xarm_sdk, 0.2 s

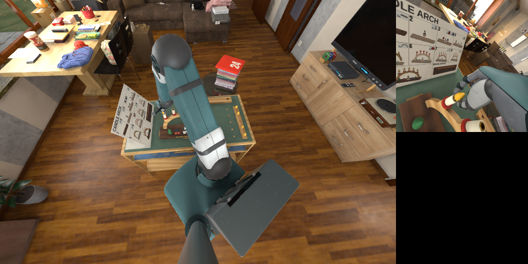R 575 -43 998, 0 0 -100, 99 -11 0, 0, tips 4 37 124, 27 55 125, 7 45 69. Base. Camera -9 131 1709, 38 -31 -87, -63 -77 0
arm.set_servo_cartesian([574.8, -43.1, 998.4, 180.0, 0.0, 83.5])
arm.set_gripper_position(0)
arm.move_thumb(4.5, 36.7, 123.9)
arm.move_index(26.7, 54.5, 124.9)
arm.move_middle(6.6, 44.7, 69.4)
base.move(0.0, 0.0, 0.0)

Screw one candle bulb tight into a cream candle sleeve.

arm.set_servo_cartesian([574.9, -42.9, 998.7, 180.0, -0.1, 83.5])
arm.move_thumb(14.8, 46.5, 122.4)
arm.move_index(21.8, 43.4, 121.1)
arm.move_middle(6.6, 44.7, 68.5)
